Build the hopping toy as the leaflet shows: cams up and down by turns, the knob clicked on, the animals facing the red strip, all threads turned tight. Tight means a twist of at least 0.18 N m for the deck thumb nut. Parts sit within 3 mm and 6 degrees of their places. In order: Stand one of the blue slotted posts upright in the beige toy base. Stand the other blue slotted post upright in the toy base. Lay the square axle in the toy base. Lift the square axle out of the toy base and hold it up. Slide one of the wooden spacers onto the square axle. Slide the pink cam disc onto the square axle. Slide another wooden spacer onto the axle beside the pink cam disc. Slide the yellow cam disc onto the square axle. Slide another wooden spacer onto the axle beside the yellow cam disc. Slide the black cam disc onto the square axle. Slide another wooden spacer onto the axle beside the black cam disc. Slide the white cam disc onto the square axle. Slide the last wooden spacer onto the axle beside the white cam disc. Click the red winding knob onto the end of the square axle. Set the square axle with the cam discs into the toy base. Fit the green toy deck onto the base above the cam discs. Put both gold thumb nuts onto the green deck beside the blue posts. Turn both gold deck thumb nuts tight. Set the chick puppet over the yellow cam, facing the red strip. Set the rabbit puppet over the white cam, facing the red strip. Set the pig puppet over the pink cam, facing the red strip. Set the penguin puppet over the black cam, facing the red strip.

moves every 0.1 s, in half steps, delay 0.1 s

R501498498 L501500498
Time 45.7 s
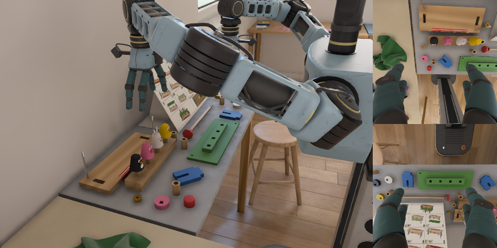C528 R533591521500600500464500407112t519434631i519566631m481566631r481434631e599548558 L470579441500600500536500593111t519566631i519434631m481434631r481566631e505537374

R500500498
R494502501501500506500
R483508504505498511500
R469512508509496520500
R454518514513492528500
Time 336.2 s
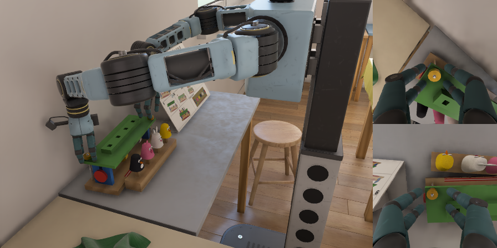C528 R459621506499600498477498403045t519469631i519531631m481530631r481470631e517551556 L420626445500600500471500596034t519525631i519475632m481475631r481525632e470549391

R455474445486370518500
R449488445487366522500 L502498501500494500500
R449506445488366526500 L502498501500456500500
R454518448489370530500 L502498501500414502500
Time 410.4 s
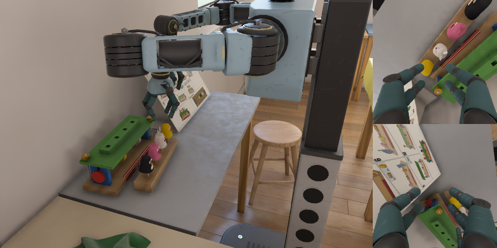C528 R479605529498600499567500426052t519466631i519534631m481534631r481465631e536548579 L473617489494600500410495457039t519528631i519472631m481472631r481528631e466543413

R516494515 L514556532
L507530511
L502514501
hold
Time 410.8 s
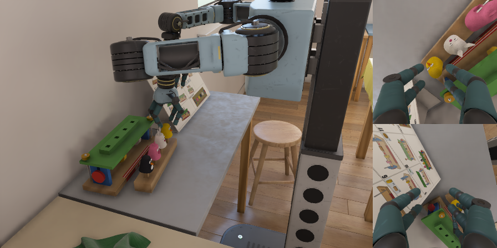C528 R482604533500600499563499423052t519466631i519534631m481534631r481465631e541548582 L476627495494600501411495456039t519528631i519472631m481472631r481528631e466550422

hold
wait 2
R501500498
hold
hold
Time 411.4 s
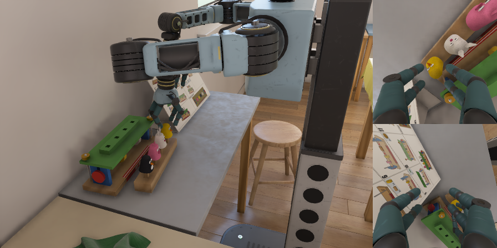C528 R482604533500600499563499423052t519466631i519534631m481534631r481465631e540548582 L476627495493600502411495456039t519528631i519472631m481472631r481528631e466550422

hold
hold
R503498497 L503498497
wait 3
R502498500 L501510498500498500500
L501524498
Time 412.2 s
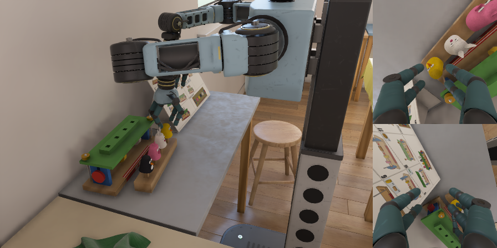C528 R482604532500600499563499423052t519466631i519534631m481534631r481465631e540548582 L476627495493600502411495456039t519528631i519472631m481472631r481528631e466550422

L501540496
L499550496
L499548496
L500540498
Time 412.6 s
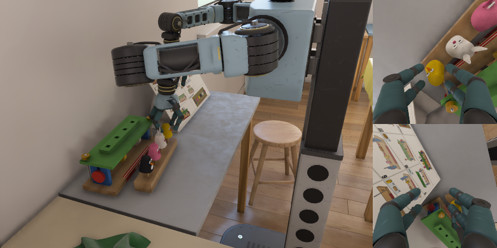C528 R482604533500600499563499423052t519466631i519534631m481534631r481465631e541548582 L476633494494600501411495455039t519528631i519472631m481472631r481528631e467553422

L500524498
hold
L501502498
Lt500494500i500507500m500505500r500494500
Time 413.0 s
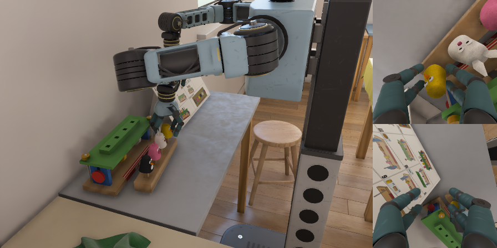C528 R482604533500600499563499423052t519466631i519534631m481534631r481465631e541548582 L475638494494600501411495455039t519528631i519472631m481472631r481528631e467556423

Lt500488500i500513500m500511500r500488500
Lt500488500i500513500m500511500r500488500
Lt500495500i500506499m500510500r500493500
Lt500494497i500512495m500510496r500489496
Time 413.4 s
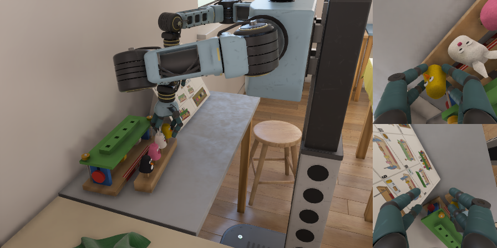C528 R482604533500600499563499423052t519466631i519534631m481534631r481465631e541548582 L475638494494600502411495455023t519519631i519480632m481479631r481520631e467556423

Lt500480490i500533482m500531484r500468483
Lt500468481i500546466m500546466r500453465
Lt499468479i500547461m500548461r500451459
L502498500t498471482r500451459
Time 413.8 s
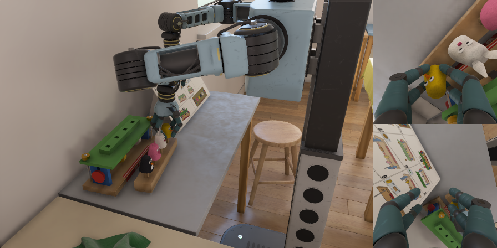C528 R482604533500600499563499423052t519466631i519534631m481534631r481465631e541548582 L475638494494600501411495455014t520514629i519484630m481482630r481518631e467556423

L502492500
L502482500r500453460e498488500
L501464498i500545462e496474499
L501450498e495468495
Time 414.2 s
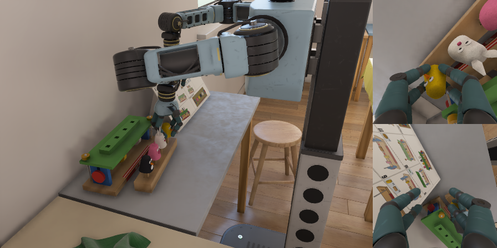C528 R482604533500600499563499423052t519466631i519534631m481534631r481465631e541548582 L476637494494600501411495455012t520513628i519485630m481483630r481518631e467555423

L500432498e495468487
R501498498 L495418495e495460487
L476410485e494458468
L454410472500502498500e495458456
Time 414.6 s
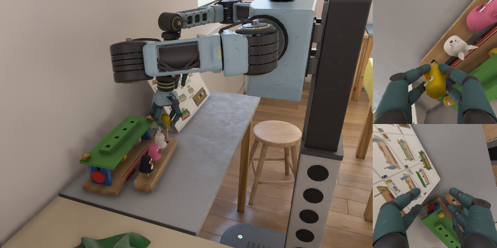C528 R482604533500600499563499423052t519466631i519534631m481534631r481465631e541548582 L475626494493600502411495455012t520513628i519485630m481483630r481518630e466549421

L429414456499504496500
L413424440499504494500
L399440428497506495500
L392456424497504495500
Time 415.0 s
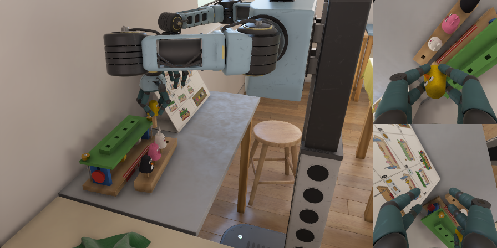C528 R482603533500600499563499423052t519466631i519534631m481534631r481465631e540548582 L464611488495600502410497456012t520513628i519485630m481483630r481518630e466542411

L389472429497504495500
L389482435499504496500
L408492453499504496500
L432496468
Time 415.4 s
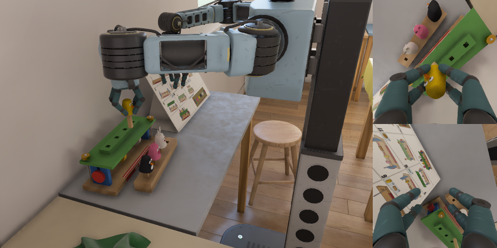C528 R482603532500600499563499423052t519466631i519534631m481534631r481465631e540548582 L445605475499600501409500459012t520513628i519485630m481483630r481518630e467541402

L463498485t498473484i501545463m501546461r501453460
L484498494
hold
hold
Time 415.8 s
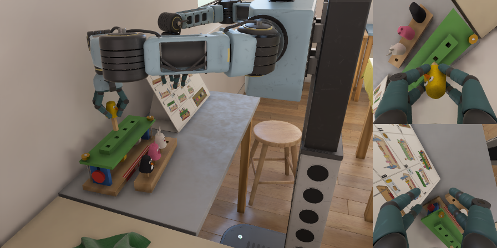C528 R482603532500600499563499423052t519466631i519534631m481534631r481465631e540548582 L436605471501600501408501460012t520514628i519485630m481483630r481518630e467541401

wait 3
Li501545463m501546461r501452459
hold
hold
L505504495499500502500
L506510490
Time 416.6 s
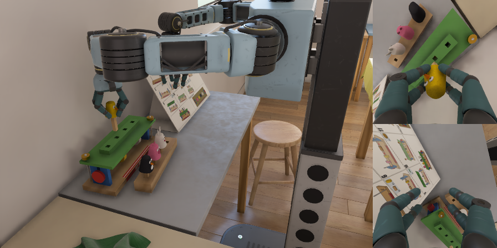C528 R482603532500600499563499423052t519466631i519534631m481534631r481465631e540548582 L436605471500600500408500460012t520514628i519485630m481483630r481518630e467541401

L509518487499500504500i501545463m501546461r501452459
L511522485499500504500t497473485i501545463m501546461r501452459
L510522489499500504500i501545463m501546461r501452459
L504522493i501545464m501546461r501452459
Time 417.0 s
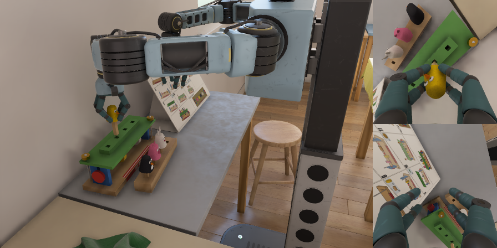C528 R482603532500600499563499423052t519466631i519534631m481534631r481465631e540548582 L437608469498600499408498460012t520514628i519485630m481483630r481518630e468542399

L503518497i502545463m501546460r501452458
L502514500i502545463m501546460r501452458
Li502545463m501546460r501452458
L502502500i502544463m502546460r501452458
